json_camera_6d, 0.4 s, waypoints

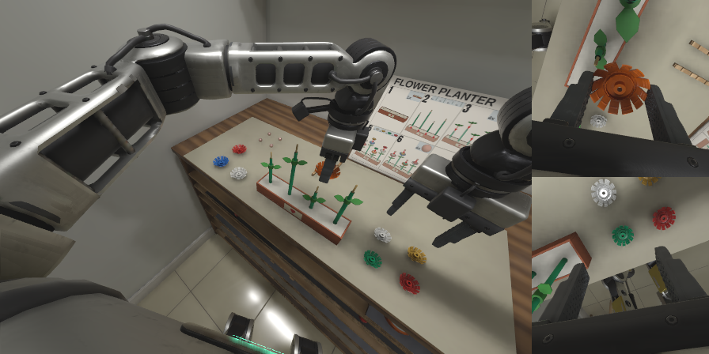R 275 85 324, 0 67 74, 63 57 -52, 70. L 144 -20 413, 0 67 74, 43 -67 60, 54. Base. Camera 469, 0 -68 -74
{"right": {"position": [0.275, 0.085, 0.324], "rotation": [0.775, -0.464, 0.429, 0.632, 0.574, -0.521], "gripper": 0.070}, "left": {"position": [0.144, -0.020, 0.413], "rotation": [-0.904, -0.317, 0.287, 0.428, -0.673, 0.603], "gripper": 0.054}, "base": [0.000, 0.000, 0.000]}

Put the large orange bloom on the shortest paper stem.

{"right": {"position": [0.304, 0.116, 0.327], "rotation": [0.562, -0.611, 0.557, 0.827, 0.415, -0.379], "gripper": 0.079}, "left": {"position": [0.125, 0.006, 0.408], "rotation": [-0.904, -0.315, 0.289, 0.428, -0.667, 0.610], "gripper": 0.052}, "base": [0.000, 0.000, 0.000]}
